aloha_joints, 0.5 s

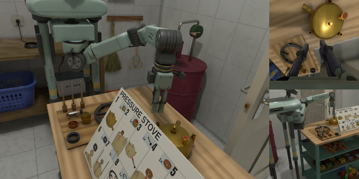R joints -61 116 86 78 63 100 -91, 748 174 171, -3 -1 -100, 95 -31 -2, 35. Torso joints 606. Base. Camera 1225 -196 563, -76 43 -49, 46 89 7
[-1.073, 2.033, 1.503, 1.362, 1.105, 1.742, -1.596, 0.29, 0.606, 0.000, 0.000, 0.000]

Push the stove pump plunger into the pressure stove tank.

[-1.247, 1.986, 1.304, 1.798, 1.005, 1.736, -2.042, 0.29, 0.606, 0.000, 0.000, 0.000]
